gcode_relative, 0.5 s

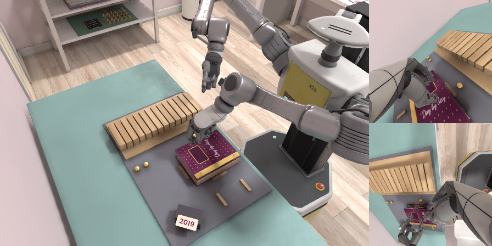R 505 -144 156, 62 76 -18, -11 -13 -98, 0, tips 17 39 134, 17 63 135, 7 47 80, -11 43 71. L 603 17 90, 0 1 -100, -100 5 0, 31, tips 15 -27 134, 26 -74 136, 6 -74 136, -11 -43 71. Base. Camera 935 540 853, -30 -59 -75, -89 45 1

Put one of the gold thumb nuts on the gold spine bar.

T1 G91 G1 X-0.3 Y-0.3 Z0.0
T2 G91 G1 X-12.4 Y-45.4 Z-31.7 A-0.2 B0.1 C-14.1 S30.6
